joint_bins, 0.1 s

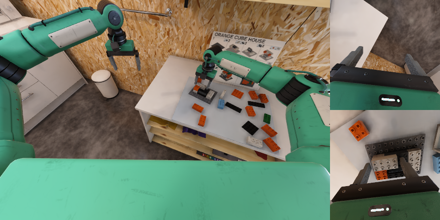R joints 79 36 -85 78 -98 87 77, 693 -239 58, 0 0 -100, -57 -82 0, 75. L joints 96 39 -86 94 95 -98 55, 621 199 235, 0 0 -100, 0 100 0, 110. Torso joints 554. Base. Camera 128 1 574, 57 1 -82, 1 -100 0

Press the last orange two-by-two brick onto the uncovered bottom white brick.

130 122 128 115 129 129 110 175 128 128 128 128 128 128 128 255 128 128 128 128
